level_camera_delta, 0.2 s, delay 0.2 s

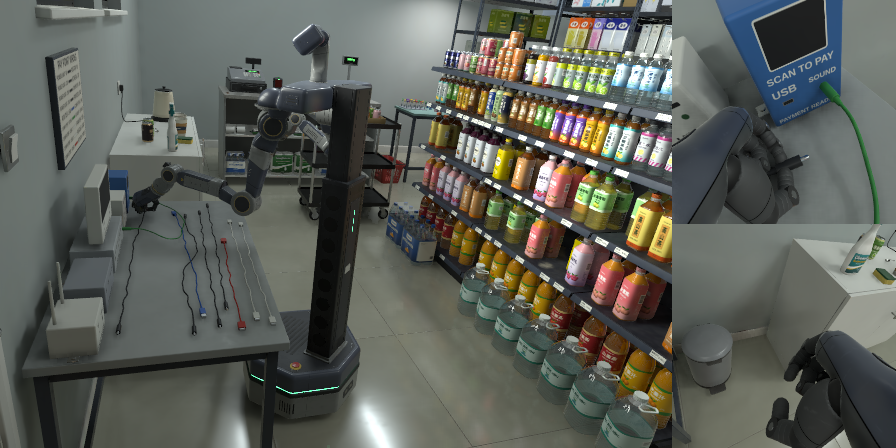R -282 594 2278, -16 94 -30, -88 0 47, 10, tips 17 29 106, 17 65 108, 6 43 74, -10 40 66, -21 39 60. L -684 741 1793, -8 93 35, 97 0 24, 0, tips 18 -35 106, 19 -55 107, 7 -44 67, -10 -40 60, -21 -40 54. Base. Camera 752, 4 37 93, 99 -10 0

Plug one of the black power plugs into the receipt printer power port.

R501500500500500500501t501499501i500500500m500500500r500500499l500500500 L500469500500500500500t501493496i502507496m500500496r500499497l500498497 B500500500
